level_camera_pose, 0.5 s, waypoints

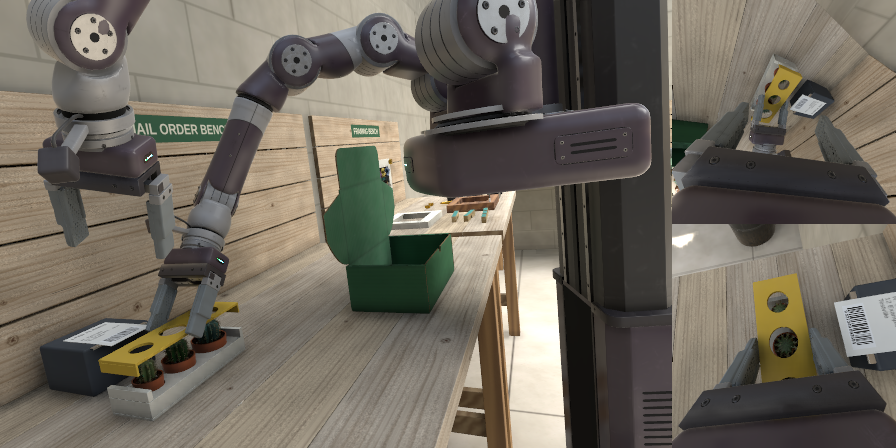R -273 215 618, -25 77 -58, -92 0 40, 68. L -261 56 492, -22 90 39, -97 -26 5, 94. Base. Camera 301, -2 15 99, 99 13 0
R432554405475577442408500540068 L435514373478590539403474505094 B500500500

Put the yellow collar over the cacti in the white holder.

R431560404477580445408500539067
